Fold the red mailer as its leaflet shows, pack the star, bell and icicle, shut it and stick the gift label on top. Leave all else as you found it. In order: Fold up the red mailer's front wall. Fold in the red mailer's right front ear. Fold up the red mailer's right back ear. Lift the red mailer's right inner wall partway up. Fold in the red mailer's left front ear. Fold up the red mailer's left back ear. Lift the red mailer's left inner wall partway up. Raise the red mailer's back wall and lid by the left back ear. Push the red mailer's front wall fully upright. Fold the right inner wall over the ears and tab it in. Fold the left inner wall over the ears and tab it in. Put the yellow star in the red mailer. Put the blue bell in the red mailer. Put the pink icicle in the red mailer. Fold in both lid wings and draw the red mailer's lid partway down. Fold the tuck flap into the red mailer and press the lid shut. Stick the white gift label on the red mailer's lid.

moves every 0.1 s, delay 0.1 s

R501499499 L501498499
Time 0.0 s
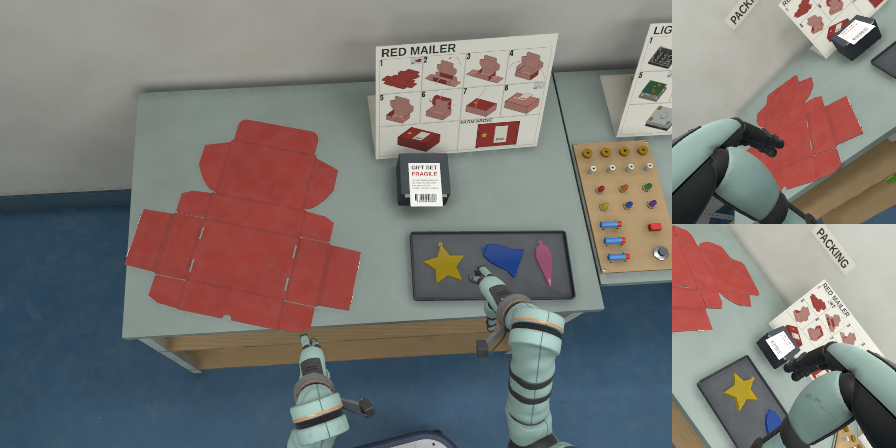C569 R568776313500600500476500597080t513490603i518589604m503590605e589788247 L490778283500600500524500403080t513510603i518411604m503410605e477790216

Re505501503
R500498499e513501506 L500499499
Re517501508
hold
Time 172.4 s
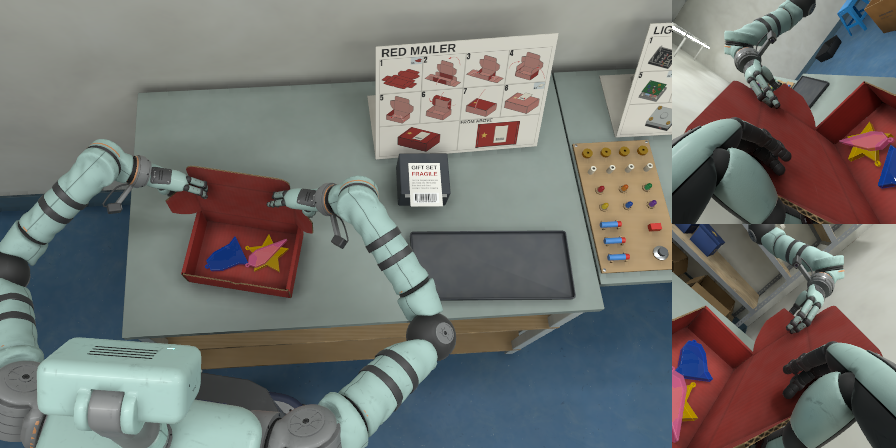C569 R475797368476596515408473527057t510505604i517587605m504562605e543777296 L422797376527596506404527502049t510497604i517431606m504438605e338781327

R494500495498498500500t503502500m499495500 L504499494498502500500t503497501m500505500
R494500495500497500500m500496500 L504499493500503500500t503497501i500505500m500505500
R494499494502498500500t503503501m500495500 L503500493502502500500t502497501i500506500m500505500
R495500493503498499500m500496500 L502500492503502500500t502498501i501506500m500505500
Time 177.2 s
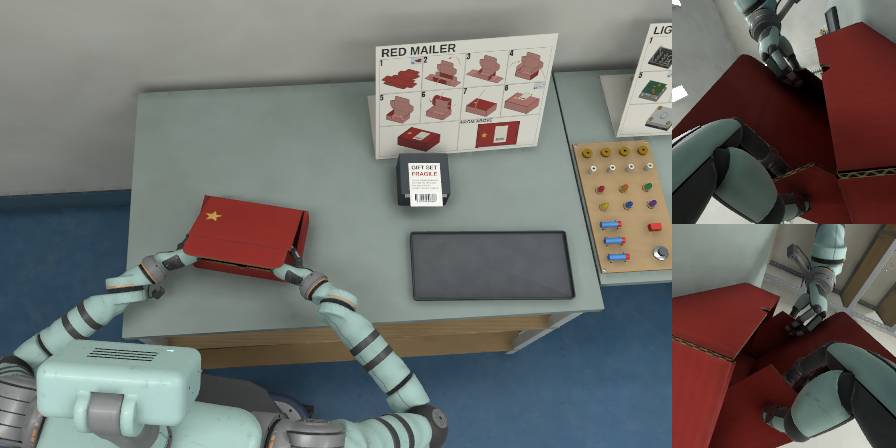C569 R471818355489538592402479496002t514530603i517552603m504536604e542808258 L424817362533532589413548515000t511481604i516470600m504467602e332817282

Lt501496500i500502499m500502499
Lt500501500i500499500m500499500
Lt500501500i500499501
Lt501501499i500498501m500498500
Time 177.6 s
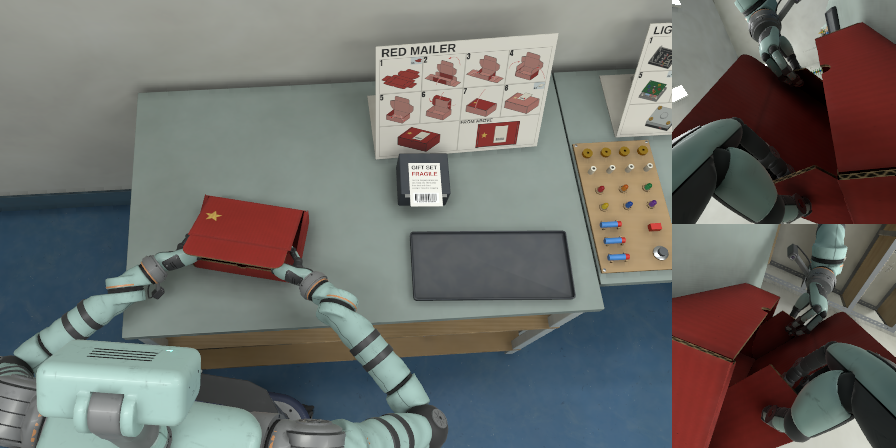C569 R471818355489538592402479496002t514530603i517552603m504536604e542808258 L424817362533532589413548515004t511484604i516469601m504466603e332817282

Lt501501499i500498501m500497500
Rm501488491 Lt501503500i501494501m500493501
Lt502506501i501479504m499483502
Lt503512501i501471505m499471503
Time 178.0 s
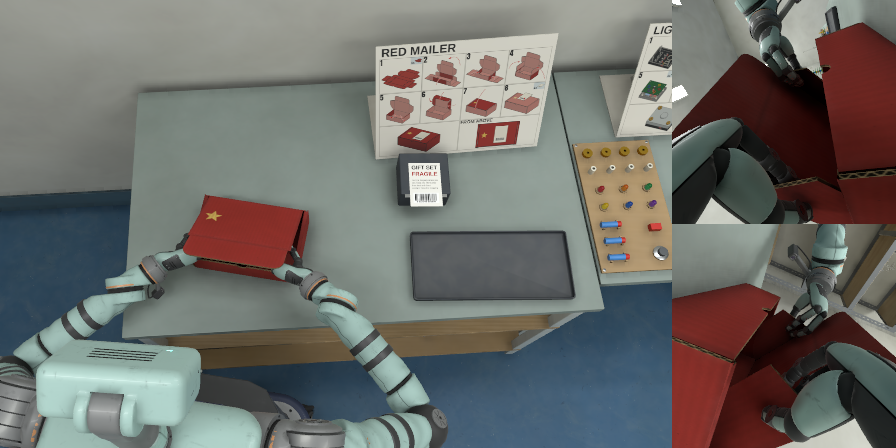C569 R471818355489538592402480496002t514530603i517552603m504536604e542808258 L424817362533532589414548515014t510488604i517464603m504459603e332817282

Lt504517500i501471503m499466501
Lt502518499i500472500m500465497
Lt500515499i500475500m500468495
Lt499508499i500477499m500467492
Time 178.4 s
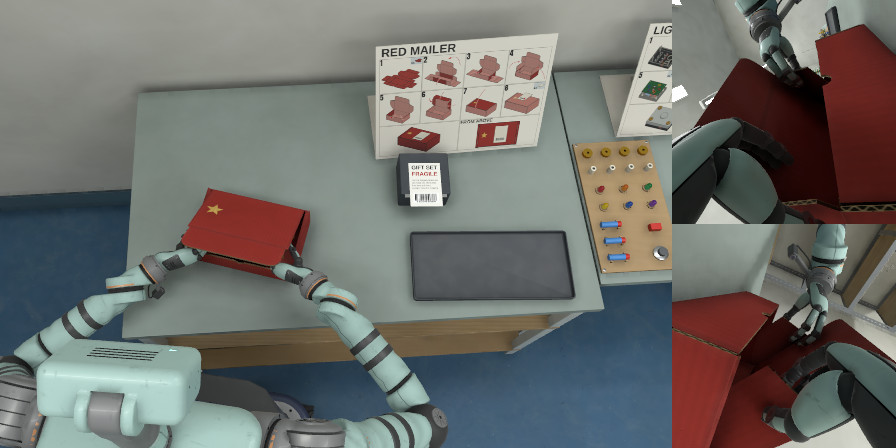C569 R471818355489538592402480496002t513529603i517552603m504537604e542808258 L425817363533532589414548515064t514505604i518432606m504424604e332817282

Lm500472492
Li500490498m499480494
Rt498510497m502486490 Li500496499m499489498
Lm498497501
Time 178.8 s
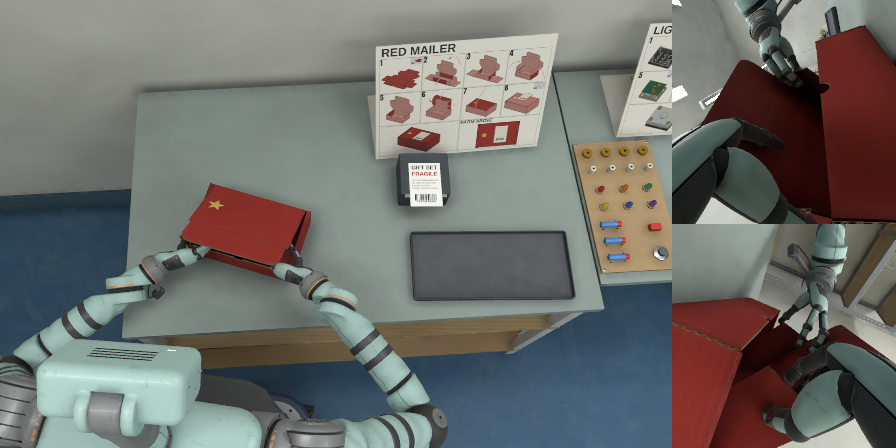C569 R471818355489538592402480496002t513529603i517552603m504537604e542808258 L425817362533532589413548515080t513511603i518412605m505395597e332817282

Lm498502503
L500498499m498506504
L499496495501501499500m498507504
L497493488502502498500m498508504
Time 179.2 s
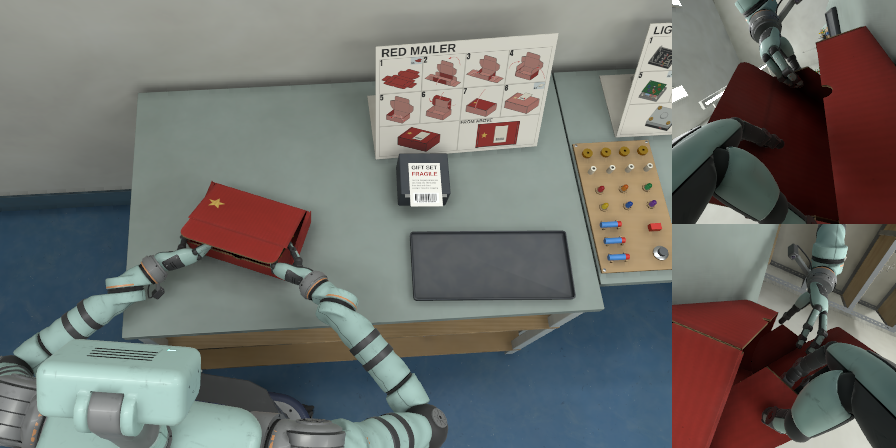C569 R471818355489538592402480496003t513529604i517552603m503537605e542808258 L424817362533531589414548516080t513511603i518411604m504398601e332817283

L495491481502505496500m498508504
L492490476502507494500m500508503
L477492482500506496500m501506502
L463493493495503498500m501504500
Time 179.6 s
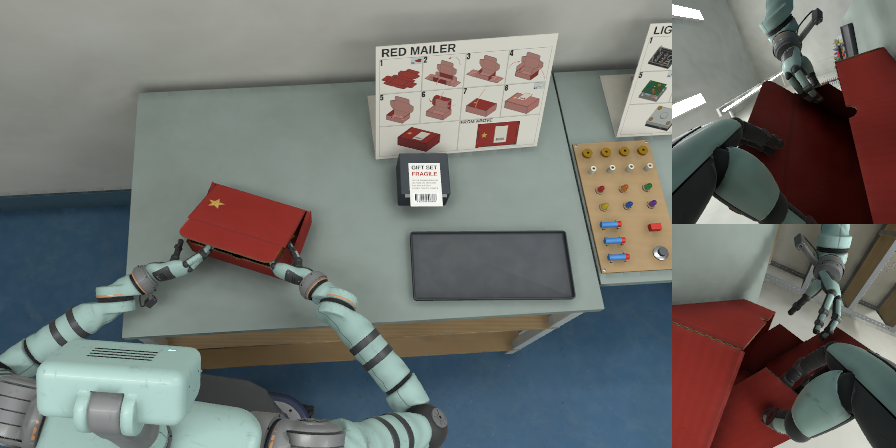C569 R471818355489538592402480496003t512529604i517552603m503538605e542808258 L419813353543527586418553524080t513511603i518411604m503408605e322811278

L468490505483496496500
L480488514471489494500
L487487518465486493500
L488487519464486492500
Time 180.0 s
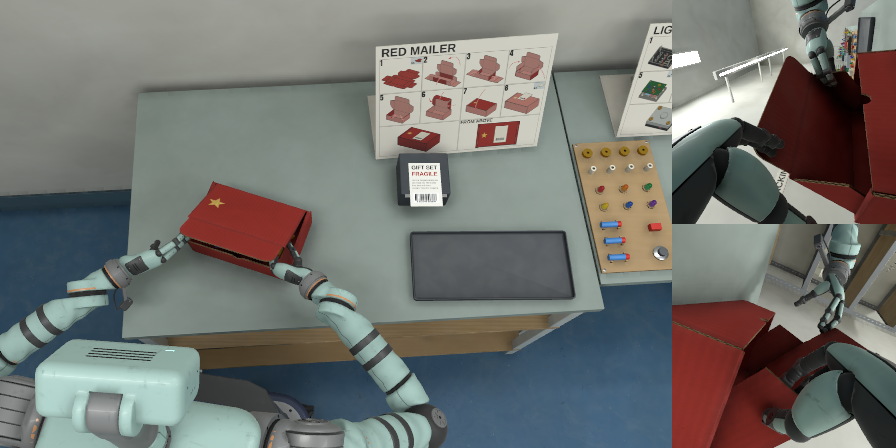C569 R471818355489538592402480496003t512529604i517552603m503538605e542808258 L409811357537551578421562498080t513511603i518411604m504410605e317806277

L487486520464485492500
L487487520464485493500
L488488520464485493500
L490489520464485493500
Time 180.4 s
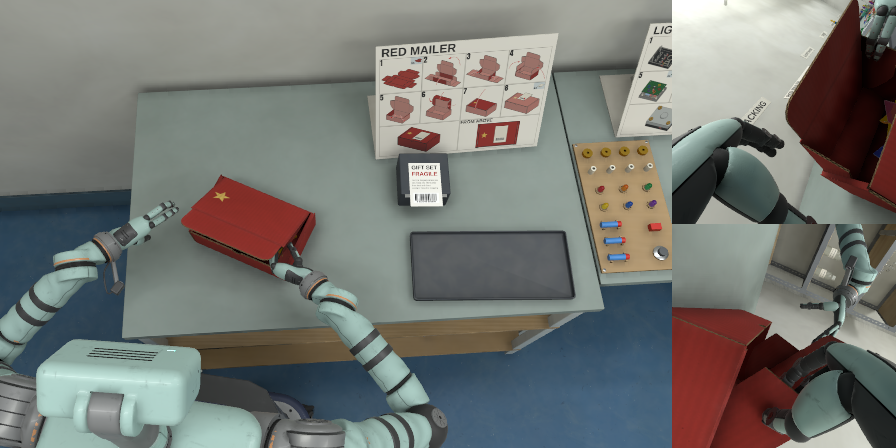C569 R471818355489538592402480496003t512529604i517552603m503538605e542808258 L403806365532582547435555448080t513511603i518411604m503410605e322808285

L496492520464485493500
Rt501511497m502485489 L504495519464485493500
L511497519464485493500
L517499518464485493500
